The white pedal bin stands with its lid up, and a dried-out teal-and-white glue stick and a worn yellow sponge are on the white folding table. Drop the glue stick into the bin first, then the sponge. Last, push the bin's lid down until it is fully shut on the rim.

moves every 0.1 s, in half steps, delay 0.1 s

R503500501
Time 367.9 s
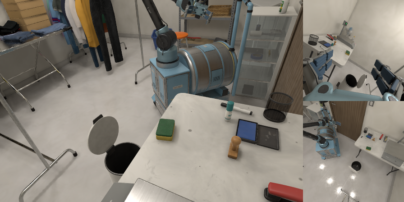C535 R560561534467511406409471528120

R504502492
R504504480
R506510458504502501500
R508518437513504500500
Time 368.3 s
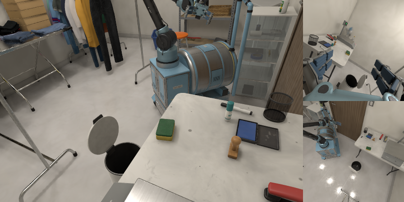C535 R560562532467511406409471528120

R511524415521506502500
R514528402529508499500
R514530395535508498500
R513530393539508496500
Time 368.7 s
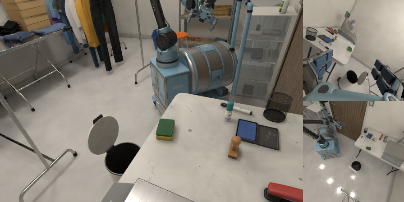C535 R562567513463525411410466528120

R513530391538506495500
R514530389536506493500
R514530391532506490500
R514530391532504488494
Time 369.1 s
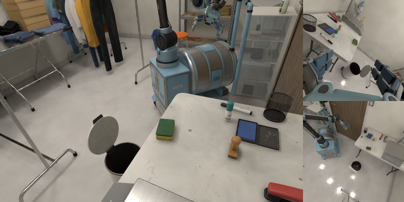C535 R564574491460547422410463523120

R513530391531502486500
R514530389531502484492
R514530389528502483500
R514532389524502482495
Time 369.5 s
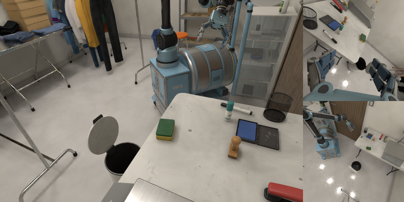C535 R566580469464567435407467518109

R514532391521500481500
R514534391521500479497
R514532391518500478500
R514534389516500476500
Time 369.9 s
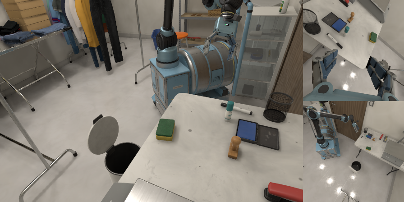C535 R568587450471579445404476515101

R513536391513500475500
R511538392511500474500
R511538398507500477500
R511538407505500482500
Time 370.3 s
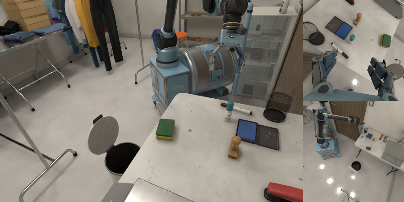C535 R570595425487588455401493514101

R509536422502500487500
R506532439
R503522461
R504512480
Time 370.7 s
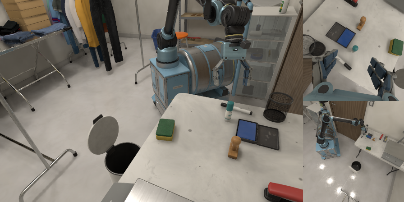C535 R571602410494590457401500514101

R503504491
hold
hold
hold
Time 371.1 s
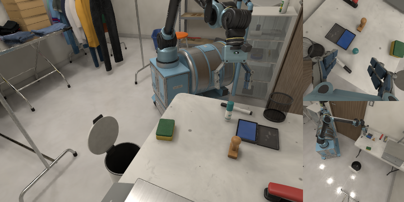C535 R571604408494590456401500514101

R503500501
hold
hold
R503498503
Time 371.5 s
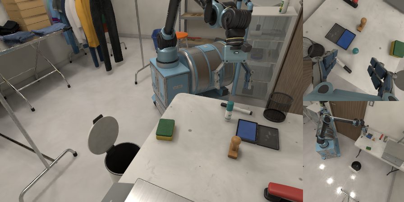C535 R571604408494590456401500514101

hold
hold
hold
R501508496
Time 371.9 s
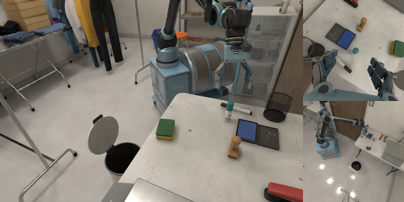C535 R571604409494590456401500514101

R498520488
R495536478
R492544475500500500493
R494550473
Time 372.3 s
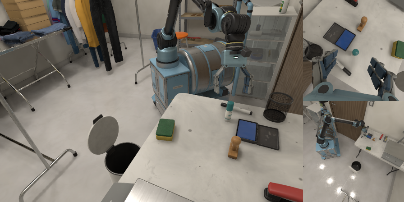C535 R570609406494590456401500514101

R494552473500500500479
R496548474
R497542478500500500492
R499530484
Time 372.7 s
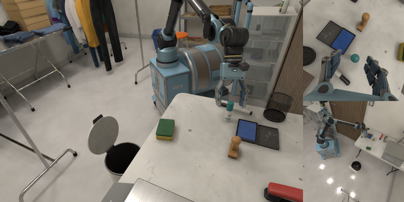C535 R569619400494590456401500514077

R498522488
R500512494
R501508497
hold
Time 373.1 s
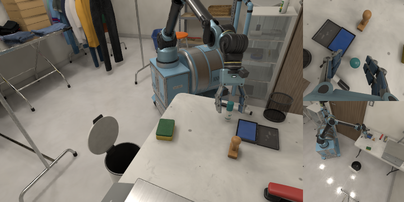C535 R568623398494590456401500514076

hold
R503498501500500500460
R503498501500500500460
R503498501500500500460
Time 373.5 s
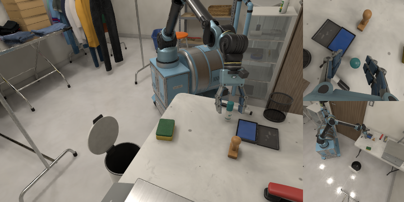C535 R568624398494590456401500514068

R502498499500500500460
R502498499500500500465
hold
hold
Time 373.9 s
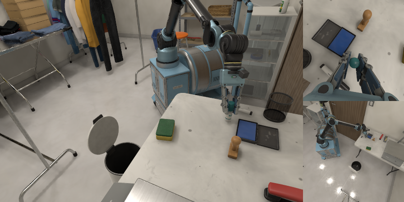C535 R568623398494590456401500514023

hold
R499486504
R493470511
R476452518
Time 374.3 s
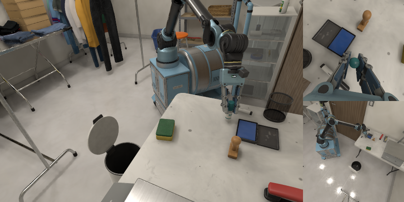C535 R568622398494590456401500514023

R455442524
R432440531500502500500
R413448537500504500500
R399460539500508500500
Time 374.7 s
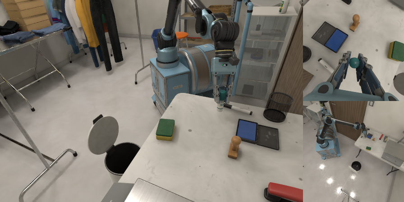C535 R558611403494590456401500514023

R395468541501510502500
R393478539501512502500
R391486540501512502500
R390496538501510502500
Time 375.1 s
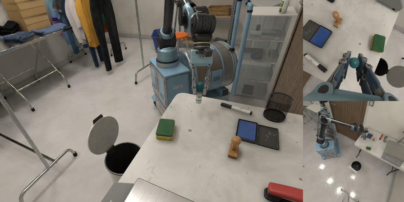C535 R536606411491590457402500521023

R391502540501510502500
R390512538502512499500
R392518537502512499500
R395530532501510502500
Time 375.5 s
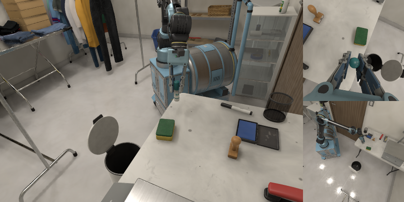C535 R513607419489590458404501528023

R399540531501510502500
R402554528501512502500
R408564526503512501500
R415574524503512501500
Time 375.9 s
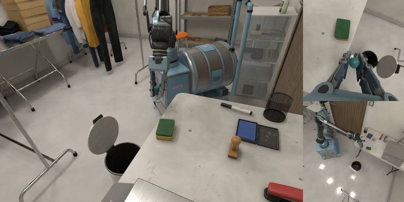C535 R493616425485590459406501535023

R423582522503510501500
R430588517500510500500
R433592514500512500500
R437596513502512499500
